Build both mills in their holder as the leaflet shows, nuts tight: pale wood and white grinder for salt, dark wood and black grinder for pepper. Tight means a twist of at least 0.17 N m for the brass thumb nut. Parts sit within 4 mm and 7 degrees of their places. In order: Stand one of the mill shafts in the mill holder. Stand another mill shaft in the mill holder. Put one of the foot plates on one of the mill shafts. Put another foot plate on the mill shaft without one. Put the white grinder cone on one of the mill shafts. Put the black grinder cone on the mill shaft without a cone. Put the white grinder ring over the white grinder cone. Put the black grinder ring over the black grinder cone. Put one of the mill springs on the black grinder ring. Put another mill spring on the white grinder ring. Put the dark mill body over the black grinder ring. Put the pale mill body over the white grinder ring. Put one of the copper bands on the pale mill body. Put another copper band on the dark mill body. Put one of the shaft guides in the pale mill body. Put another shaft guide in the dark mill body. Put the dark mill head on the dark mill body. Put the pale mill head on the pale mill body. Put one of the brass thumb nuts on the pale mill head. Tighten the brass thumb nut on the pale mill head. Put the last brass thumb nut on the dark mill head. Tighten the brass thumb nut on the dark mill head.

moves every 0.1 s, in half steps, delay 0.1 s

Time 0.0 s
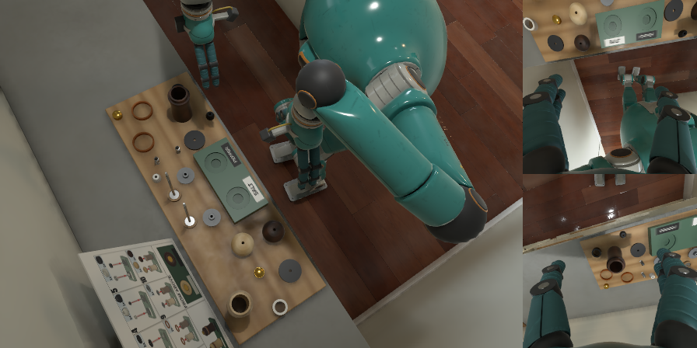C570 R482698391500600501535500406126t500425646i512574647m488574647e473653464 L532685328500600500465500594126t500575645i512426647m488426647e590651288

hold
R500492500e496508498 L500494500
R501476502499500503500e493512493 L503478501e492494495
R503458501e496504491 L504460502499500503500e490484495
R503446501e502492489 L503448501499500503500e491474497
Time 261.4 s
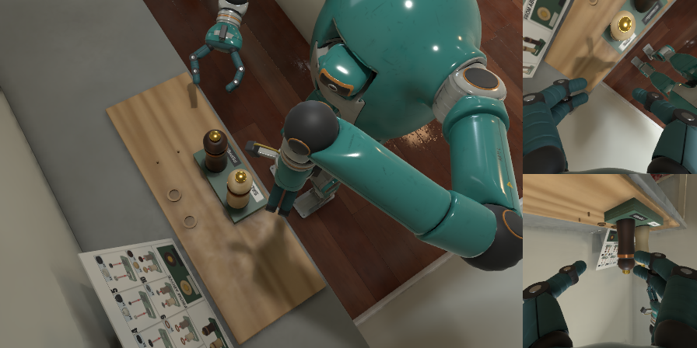C570 R489719386479534408598500478066t500458641i512541643m488541642e519712511 L527679307500600498532501595060t500539637i512462638m488462639e592635276

hold
hold
hold
hold
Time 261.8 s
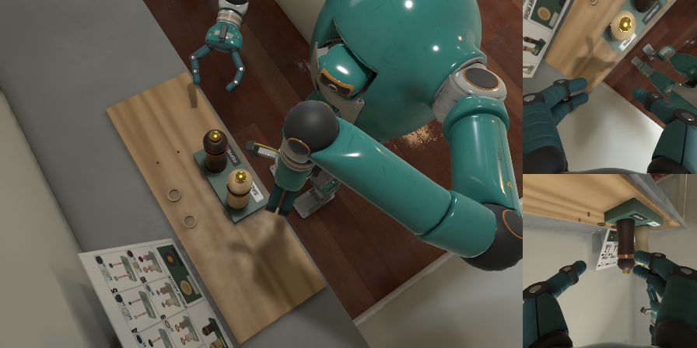C570 R489719386479534408598500478066t500458641i512541643m488541642e519712511 L527679307500600498532501595060t500539637i512462638m488462639e592635276

hold
hold
hold
hold
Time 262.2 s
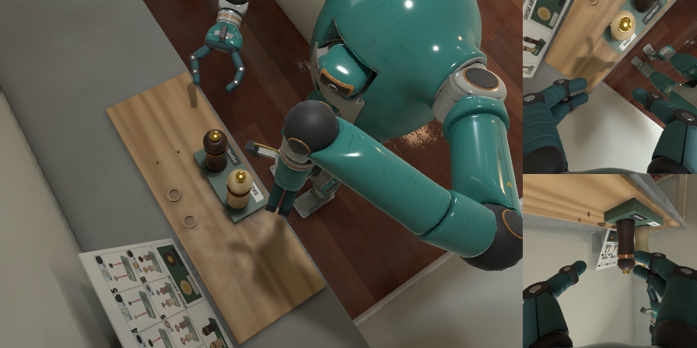C570 R489719386479534408598500478066t500458641i512541643m488541642e519712511 L527679307500600498532501595060t500539637i512462638m488462639e592635276

done
